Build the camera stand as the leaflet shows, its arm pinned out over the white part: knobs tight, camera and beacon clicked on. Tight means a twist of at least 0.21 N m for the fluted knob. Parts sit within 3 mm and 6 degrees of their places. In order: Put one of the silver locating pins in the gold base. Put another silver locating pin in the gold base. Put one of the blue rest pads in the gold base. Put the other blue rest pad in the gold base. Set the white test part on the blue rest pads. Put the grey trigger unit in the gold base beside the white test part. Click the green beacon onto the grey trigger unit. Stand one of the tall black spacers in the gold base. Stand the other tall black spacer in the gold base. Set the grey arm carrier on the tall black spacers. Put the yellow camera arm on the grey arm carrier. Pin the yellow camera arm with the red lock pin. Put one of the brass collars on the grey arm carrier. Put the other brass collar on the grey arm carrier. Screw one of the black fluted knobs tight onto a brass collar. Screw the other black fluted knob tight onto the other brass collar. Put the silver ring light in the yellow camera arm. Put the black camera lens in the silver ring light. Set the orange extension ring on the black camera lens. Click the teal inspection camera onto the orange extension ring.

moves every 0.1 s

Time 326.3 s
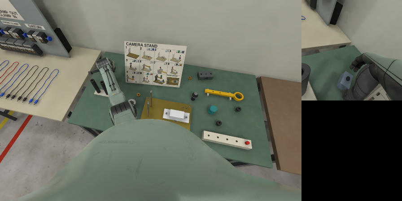C561 R425701417500600499482501598072t519511649i531601650m508602650r487548580e471635310

R498521503t500505500i500495500m500495500
R499520500t500504500i500495500m500495500
R499513500t500504500i500495500m500495500
R500506500t500504500i500495500m500495500
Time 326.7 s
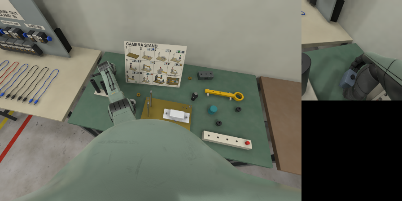C561 R425708417500600499482501598061t520516649i531595650m508596650r487548580e470633312

Rt500504500i500495500m500495500
Rt500504500i500495500m500495500
Rt500504500i500495500m500495500
Rt500504500i500495500m500495500
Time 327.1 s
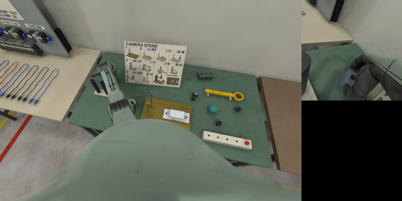C561 R425708417500600500482500598050t520520649i531589650m508590650r487548580e470633312

Rt500504500i500495500m500495500
Rt500503500i500499500m500499500
Rt501509499i499497499m500497499r500501497
Rt501515498i499494499m500495498r500500496
Rt501516498m500494498
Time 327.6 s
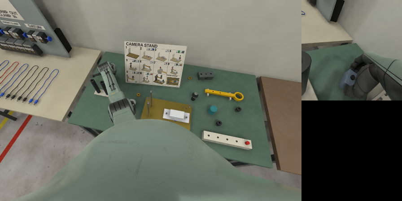C561 R425708417500600500482500598048t520521649i530588650m508588650r487549577e470633312

Rt501517497i500491499m500492498r500500497
Rt501516497r500500497
Rr500500497
Rr500501497
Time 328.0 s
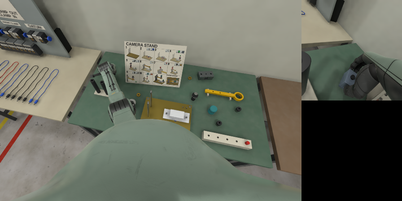C561 R425708417500600500482500598047t520522649i531588650m509588650r487548573e470633312

R501499499m499492498r500501497
R504492498500499500500
R509485496500497500500r500501497
R521485491500494500500
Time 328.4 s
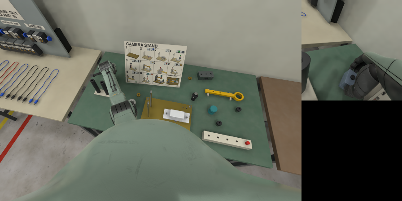C561 R427705416500600500480500598047t520522649i531588650m508588650r487550570e472636310

R533490485500492500500
R540494482500491500500r500502499
R543495481499490500500
R536497484499491500500
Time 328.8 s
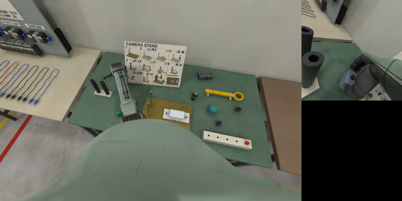C561 R443701409500600500467500594047t520522649i531588650m508588650r487552568e483646300

R525499489499493500500
R513500494
R505500498
hold
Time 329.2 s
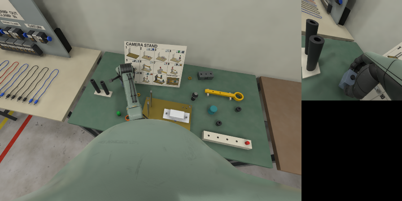C561 R450701406500600500461500592047t520522649i531588650m508588650r487552568e487649297

hold
hold
R500496500e500497500
R500489500e500490500
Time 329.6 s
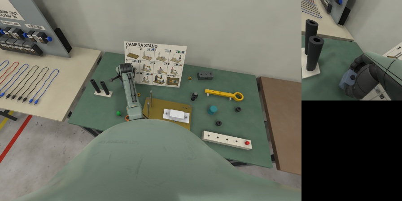C561 R450701406500600500461500592047t520522649i531588650m508588650r487552568e487649297

R500481500e500483500
R500476499e500480500
R500476499e500480500
R500479500e500480500
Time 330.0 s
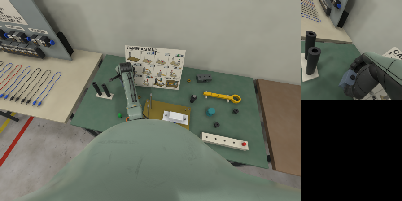C561 R450699406500600500461500592047t520522649i531588650m508588650r487552568e487650297

R500482500e500480500
R500489500e500483500
hold
hold
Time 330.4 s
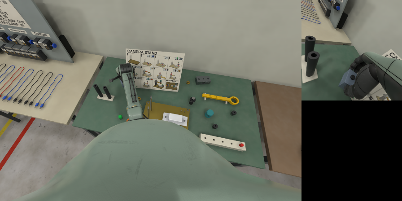C561 R450701406500600499461500592047t520522649i531588650m508588650r487552568e487648297

hold
hold
hold
R509499496500497500500
R520499491501494500500
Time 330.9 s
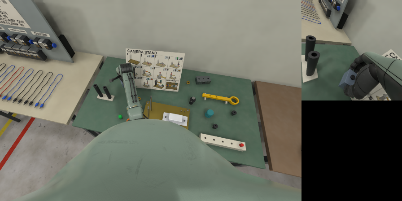C561 R451701405500600500459500591047t520522649i531588650m508588650r487552568e488649296

R533499485500492500500
R541499481500490500500
R546501479500489500500
R547503479499489500500
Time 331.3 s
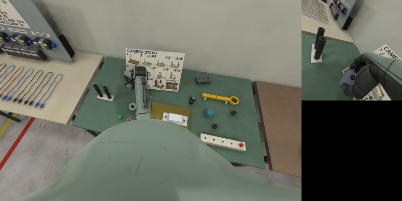C561 R468701398500600501447499585047t520522649i531588650m508588650r487552568e496653289

R546503479499489500500
R546503479499488500500
R547505479499488500500
R548505479499488500500
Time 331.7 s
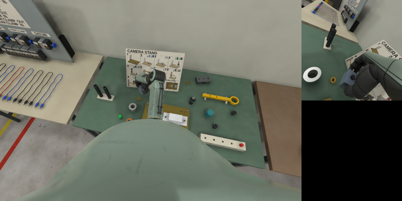C561 R489703388500600501432499574047t520522649i531588650m508588650r487552568e504655284

R547506479499488500500
R547506479499489499500
R547505479499489499500
R547505479499488500500
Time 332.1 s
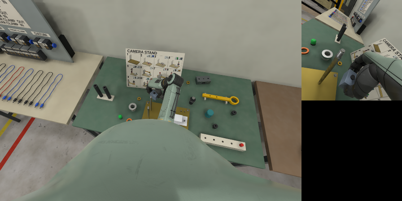C561 R509705379500600501421499561047t520522649i531588650m508588650r487552568e511656282

R547505479499488500500
R547505479499489499500
R547505479499489499500
R547505479498488499500
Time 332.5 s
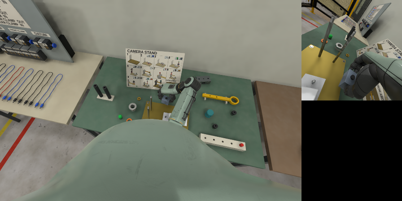C561 R530708370500600502411499546047t520522649i531588650m508588650r487552568e519654283

R547504479498488500500
R547504480499489500500
R545505480499489499500
R541505481499490499500
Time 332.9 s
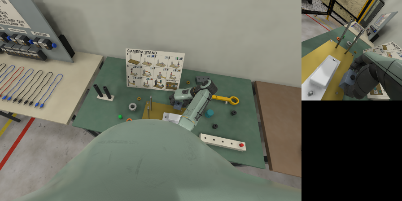C561 R550710360499600501404499530047t520522649i531588650m508588650r487552568e529649287

R531506486499492499500
R519506492499495499500
R509503496i498491498
hold
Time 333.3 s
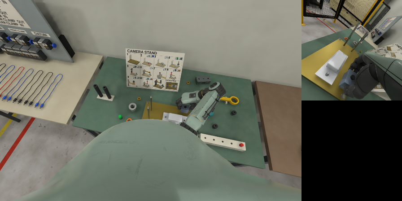C561 R559713356500600500402500522047t520522649i531588650m508588650r487552568e535646289

hold
hold
hold
hold
hold
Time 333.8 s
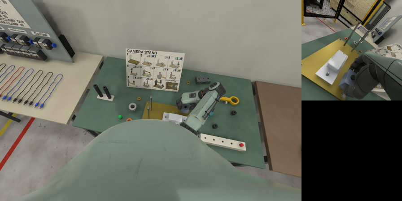C561 R559712356500600500402500522047t520522649i530588650m508588650r487552568e535646289

R500501501
R499503501
R499505501
R499505501500499501500
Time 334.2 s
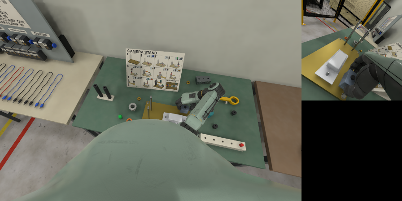C561 R559714356500600500402500522047t520522649i530588650m508588650r487552568e535646289

R499505501
R499505501
R499505501
R500504500
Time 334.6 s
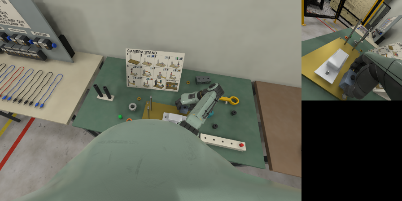C561 R559717357499600500402499521047t520522649i530588650m508588650r487552568e536645290

R500505500
R500505500
R500505500
R500505500
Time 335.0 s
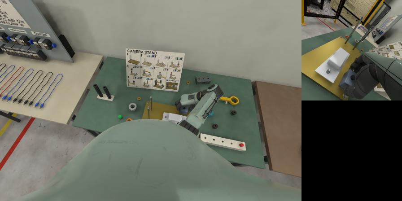C561 R559719357499600500402499521047t520522649i530588650m508588650r487552568e536645291

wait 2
Rt500511499i500494499m500495499
Rt500503500i500498500m500498500
Rt500499500i500501500m500501500
hold
Ri500501500m500501500
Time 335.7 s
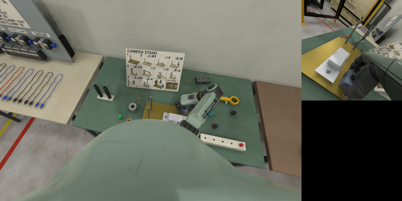C561 R559719357499600500402499521050t520520649i530589650m508589650r487552568e537645291

R500500500t500499500i500501500m500501500
Rt500497500i500503500m500504500
Rt500493500i500508500m500508500r500498504
Rr500499506
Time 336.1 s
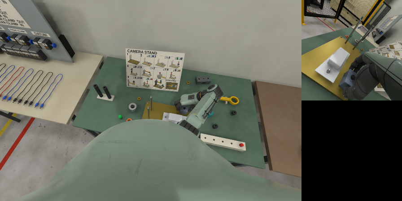C561 R559719357499600500402499521061t520515649i530595650m508595650r487551570e536645291

Rt500498500r500499506
R500498500r500499506
R500489500r500498505
R497479501500501501500r500498504
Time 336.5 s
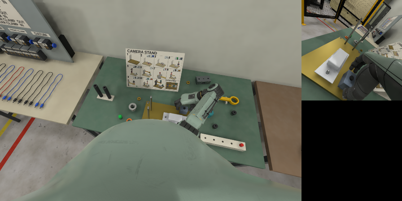C561 R559716357499600500402499521064t520515649i531598650m508598650r487549578e536645290

R486474506500503500500r500499503
R472475512500505500500
R460481517500506500500
R453487521500508500500
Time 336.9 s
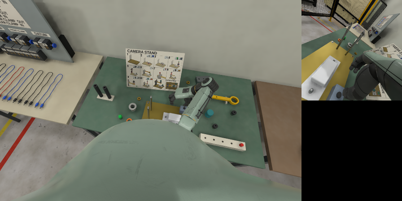C561 R545706363500600500404500529064t520515649i531598650m508598650r487548580e529649288

R450491522500508501500
R450492521500508501500
R450493521501508501500
R450495520501508501500
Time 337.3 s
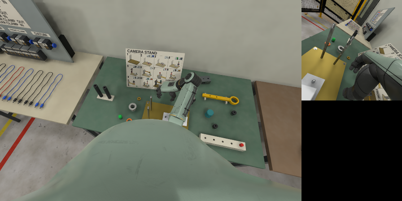C561 R523703372500600500409500541064t520515649i531598650m508598650r487548580e519652287

R449497519501508500500
R448499517501508500500
R447502513501508501500
R447503509501508501500
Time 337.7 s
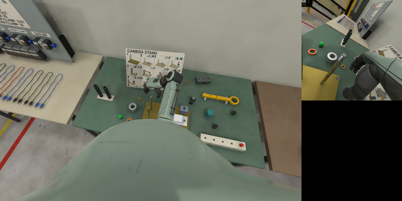C561 R501703379500600500414500552064t520515649i531598650m508598650r487548580e510654285

R447506502501509501500
R447508495501510501500
R449509486501511500500
R451509478501512500500
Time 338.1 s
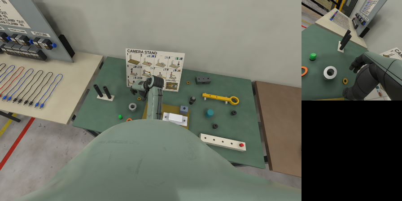C561 R478706375500600500424500565064t520515649i530598650m508598650r487548580e502658276

R454510471500513501500
R458510468500514501500
R460510465501514501500
R462510463501513501500
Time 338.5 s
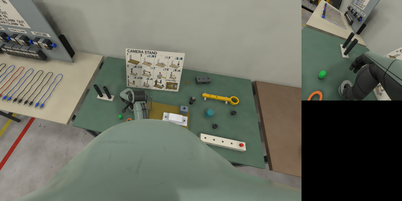C561 R459711361500600500439500579064t520515649i530598650m508598650r487548580e498662258

R464510463500513500500
R468510466500512500500
R476510474500509501500
R485509483500506501500
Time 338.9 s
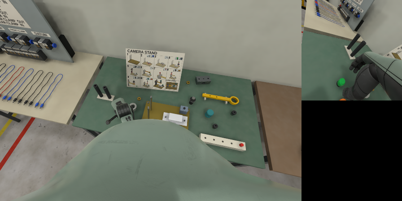C561 R447715348500600500453500588064t520515649i530598650m508598650r487548580e500663245

R493505492
hold
hold
hold
hold
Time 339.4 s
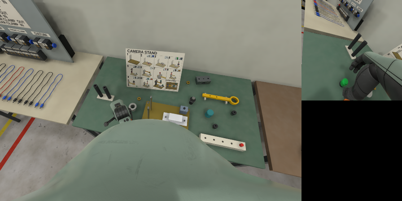C561 R446716346500600500454500589064t520515649i530598650m508598650r487548580e501662244

hold
hold
R500507500t500504500i500497500m500496500
R500515499t500507500i500493500m500493500
R500521499t500510500i500490500m500490500
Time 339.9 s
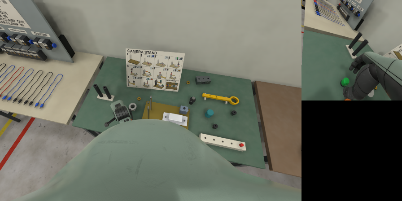C561 R446719346500600500454500589057t520518649i530594650m508594650r487548580e501662244

R500522499t500504500i500495500m500495500
R500519499t500503500i500495500m500495500
R500514499t500503500
R500507500t500499500i500499500m500499500
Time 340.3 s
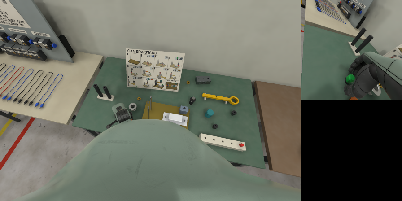C561 R446727346500600500454500589043t520524649i530587650m508586650r487548580e501662244

Rt500504499i500497499m500497499r500500499
Rt500501500i500499500m500499500r500501500
Rt500503500i500498500m500499500r500500499
Rt500500501r500500501
Rt500503500i500496500m500496500
Rt500505500i500495500m500495500
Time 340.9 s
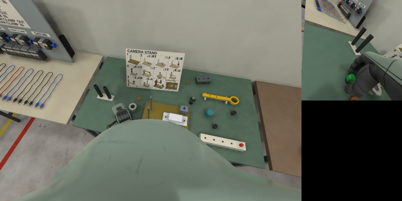C561 R446728346500600500454500589036t520528649i530582650m508583650r487548580e501662244

Rt500506500i500495500m500495500
Rt500505500i500495500m500495500
Rt500505500i500495500m500495500
Rt499505500i500495500m500495500
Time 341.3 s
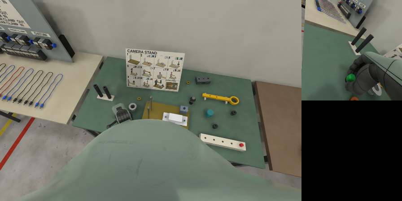C561 R446728346500600500454500589023t520534649i530576650m508576650r487549580e501662244

Rt499505500i500495500m500495500
Rt499500500i500495500m500495500
Rt501506498i500498499m500498499r500500499
Rt502515495i499495497m500495497r500500497
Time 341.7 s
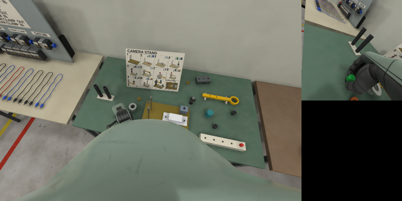C561 R446728346500600500454500589019t519536649i531573650m508574650r487549580e501662244

Rt503524493i498492497m500492496r500500496
Rt502523493i498489497m500490496r500500496
Rt502521493r500500497
Ri498488496m499489495r500500497
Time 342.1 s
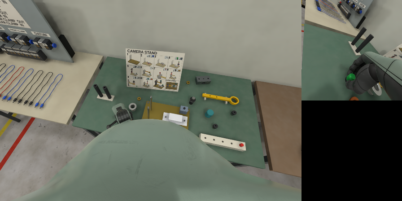C561 R446728346500600500454500589016t520538648i531574650m508574650r487549575e501662244

Rr500500497
Rr500501497
Rm500490496r500501497
hold
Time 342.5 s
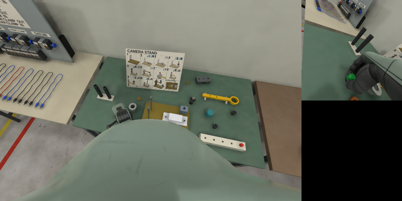C561 R446728346500600500454500589016t520538648i530573650m508574649r487550571e501662244

R501499500r500501497
R503491503
R507482507
R516476517500499500500r500501499
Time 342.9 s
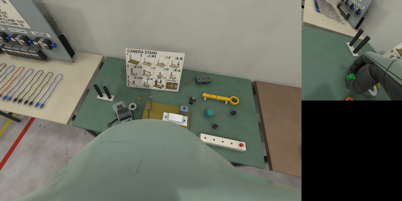C561 R448722348500600500454499589016t520538648i530573650m508574649r487550568e501662244

R526475527
R532476533499498500500
R535477534
R537478534500498499500
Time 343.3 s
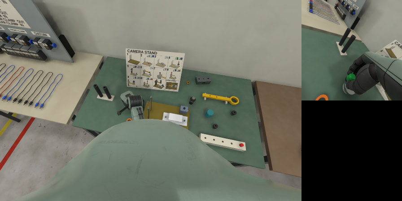C561 R463712362499600500451500587016t520538648i530573650m508574649r487551568e498662253

R537480533500498499500
R539483532500498499500
R541486531
R544490528500499500500
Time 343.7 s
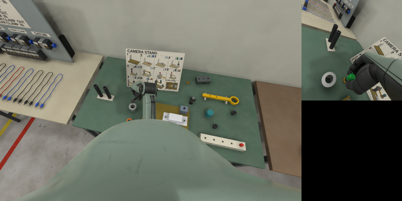C561 R480705376500600500449500586016t520538648i530573650m508574649r487551568e499661266

R547494523
R550499514
R552502505
R553503496
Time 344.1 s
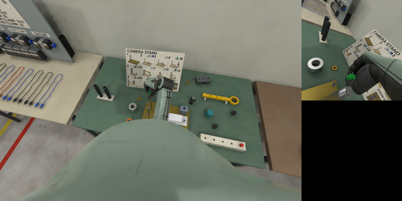C561 R503705381499600500448500586016t520538648i530573650m508574649r487551568e505659274

R552503489500501499500
R550502484500502499500
R550501481500502499500
R549500479
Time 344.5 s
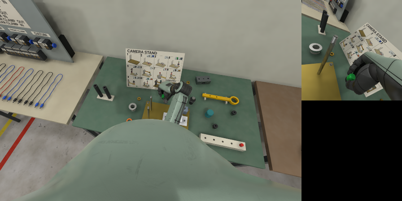C561 R526705374499600501450499587016t520538648i530573650m508574649r487551568e510659272

R548499478499502499500
R548498477
R547498476499502500500
R546499476t501520494
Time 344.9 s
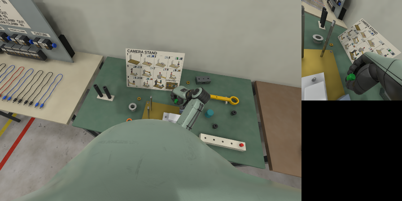C561 R547705364499600500453499588016t520538648i530573650m508574649r487551568e515659270

R543500477499502499500
R532502482
R520503488
R509502495
